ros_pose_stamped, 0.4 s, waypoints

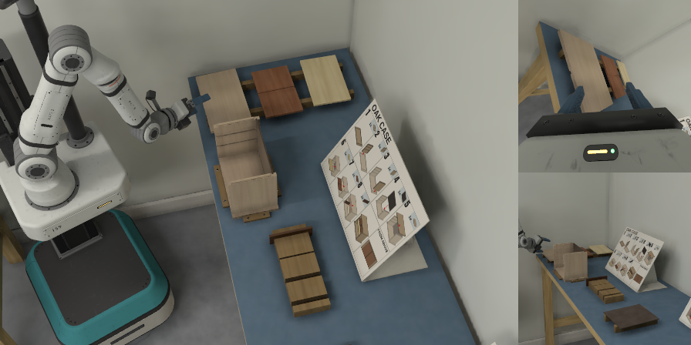R 88 508 128, -26 91 -33, 39 41 82, 78. Base. Camera 1408 -20 1680, -52 28 -81, 53 85 -4
pose: {position: {x: 0.0880, y: 0.5082, z: 0.1278}, orientation: {x: -0.095, y: -0.809, z: -0.535, w: 0.223}}
gripper: {position: 0.0783}
base: {forward: 0.0000, left: 0.0000, turn_left: 0.000}

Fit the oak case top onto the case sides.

pose: {position: {x: 0.0300, y: 0.5331, z: 0.0756}, orientation: {x: 0.095, y: -0.770, z: -0.603, w: 0.185}}
